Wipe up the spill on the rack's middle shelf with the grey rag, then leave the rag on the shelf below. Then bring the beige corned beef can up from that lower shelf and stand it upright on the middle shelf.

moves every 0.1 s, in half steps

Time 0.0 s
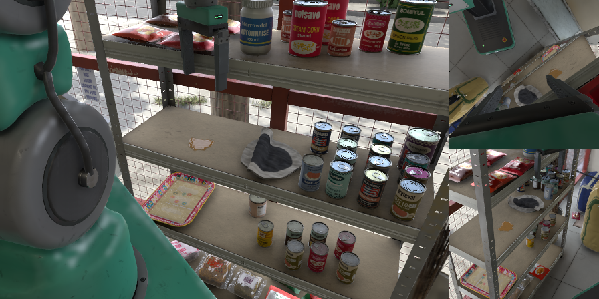C533 R486567422500600500440500580110e463472336

hold
R495504487499492502500
R486512466496478505500
R478520445491460507500
R474528430485444509500
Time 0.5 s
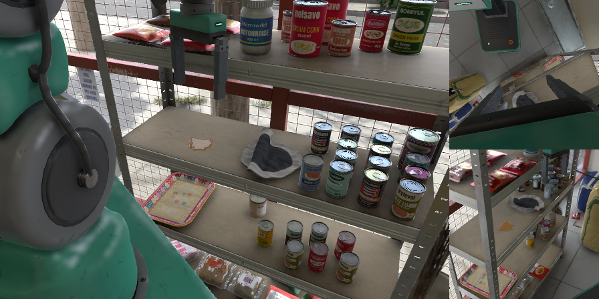C533 R483570415497600496427501569110e462470333

R478534434483432510500
R487536449481426509500
R496538463478426506500
R503540473477426503500
R509538480476424500500
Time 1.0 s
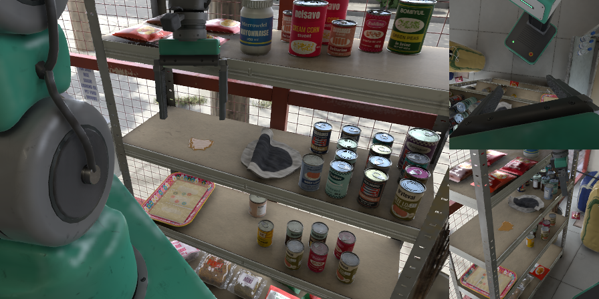C533 R481581402502597474400502501110e461473337

R513536486477424497500
R517536492479424493500
R521536496480424491500
R523538501480424487500
R525536507483422484500
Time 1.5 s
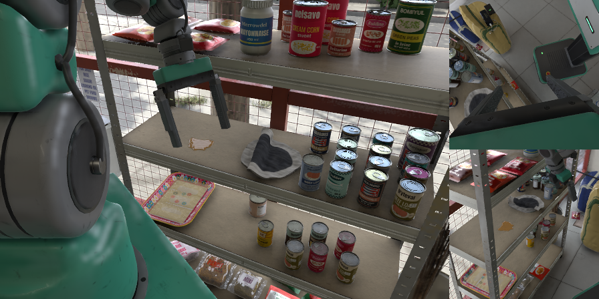C533 R485590400526590466419501441110e455479350

R526536511486422481500
R528534516489424480500
R529534523490424478500
R529536528492422477500
R528536532497424477500
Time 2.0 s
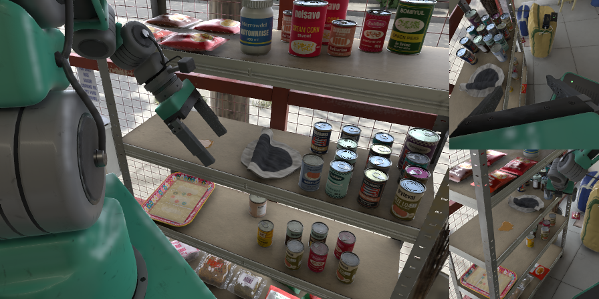C533 R493600405560579488479501402110e447482352

R527534533501424478500
R525534537505422478500
R526536542509422480500
R522534544511426481500
R518532543511428481500
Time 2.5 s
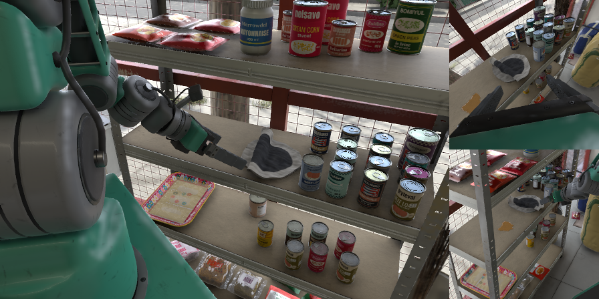C533 R500610416565564541553501415110e447485352

R514526534511438485500
R509518524508454491500
R505510513507474494500
hold
R499500502502498501500
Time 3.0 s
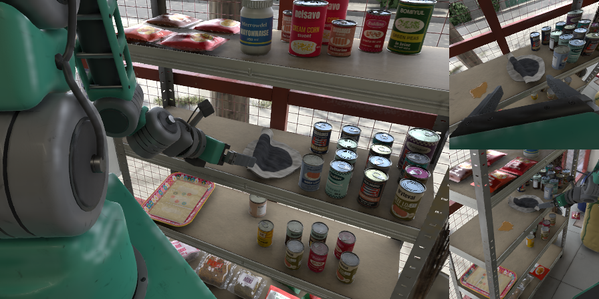C533 R502614421554557561575500434110e453489355

hold
R502500501500500500466
R508504512
R518508529
R532514551502498501500
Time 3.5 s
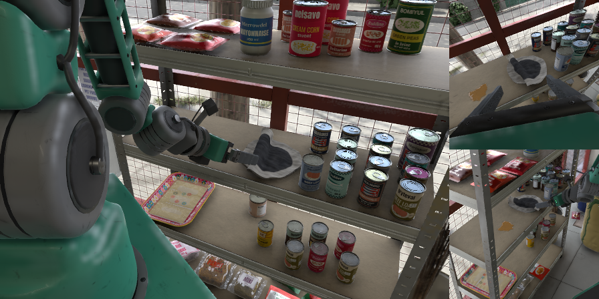C533 R504614424554557561575500434110e455490357

R543520567
R551522579499498502500
R551524583
R549526578500496500500
R544532569
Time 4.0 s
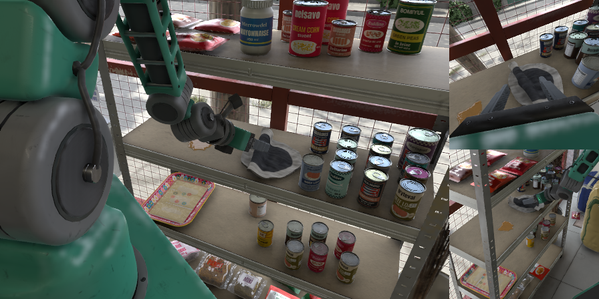C533 R517621444553557563576500435076e465499365

R537536555
R527542538
R516540524
R510536513
R506524507
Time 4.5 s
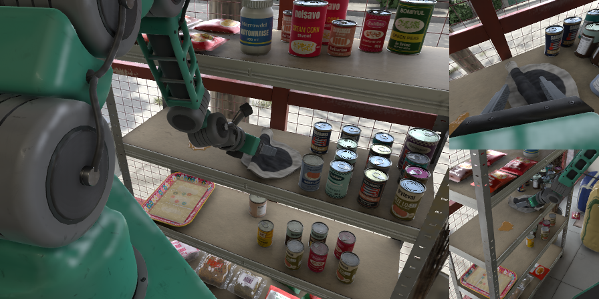C533 R524632454553557563577500436076e470511371

hold
R500502500
hold
hold
R500506500
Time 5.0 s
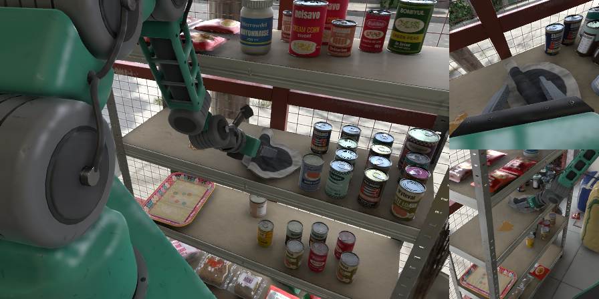C533 R524633454553557563577500436076e470513372

R500516500
R500518500
R499512502500500500460
R498506499500500500460
R498504499499500502490
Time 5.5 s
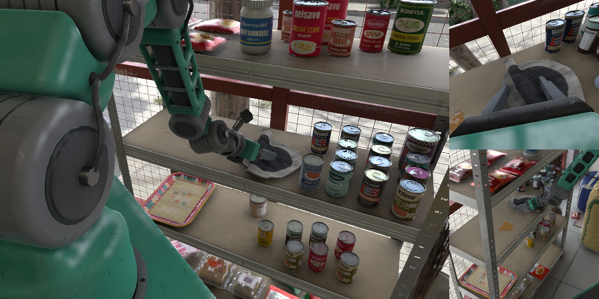C533 R524635455553557563577500436076e471515373

R500506500499500502490
R501506498500500500490
R499504497500500500490
R499506497499500502490
R499506497497500501490
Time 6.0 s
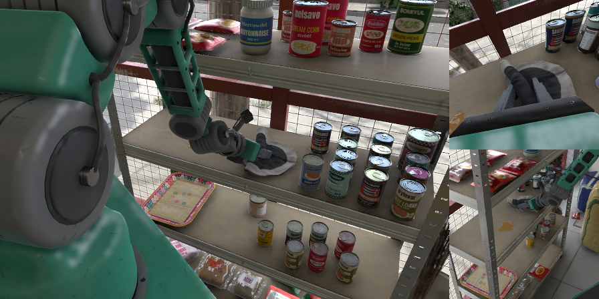C533 R524635455552557564577501436043e471515373

R499506497497500501490
R499506497499500502490
R502506496500500500490
R502506496498500499490
R499506497497500501490
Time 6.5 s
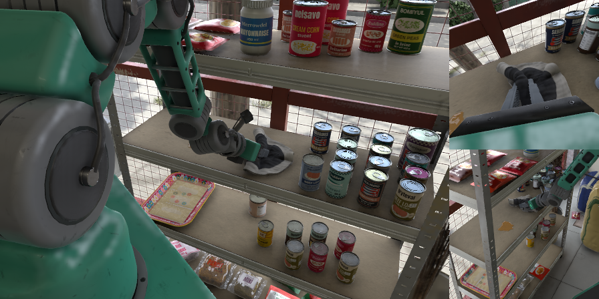C533 R524635455553557564577500436018e471516373

R499506497497500501490
R499506497499500502493
R499506497499500502493
hold
hold
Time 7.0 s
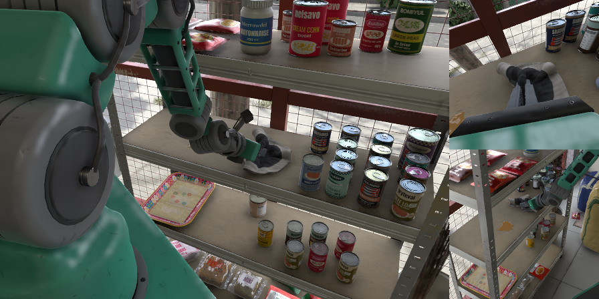C533 R524635455552557564577501436008e471515373

hold
R485506500497498501500
R461506505497496501500
R436506512498492499500
R419506515500490500500
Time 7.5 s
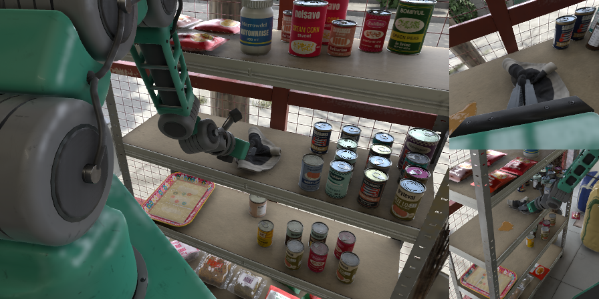C533 R514635457550557566580500440007e467515373

R412506516499488502500
R408506517497488501500
R411506520497490501500
R414506522499490502500
R422506525
